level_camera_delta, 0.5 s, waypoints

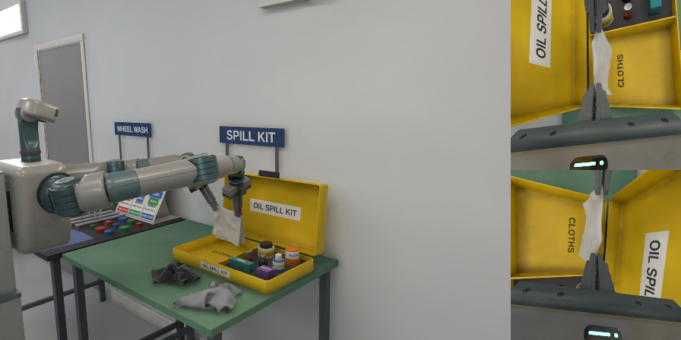R -84 494 1838, 1 92 39, 70 -28 66, 3. L -194 491 1938, 49 87 -5, -55 26 -79, 4. Base. Camera 697, 0 16 99, 100 1 0

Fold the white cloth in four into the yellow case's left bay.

R510555504505502495498 L510556504505497496500 B500500500
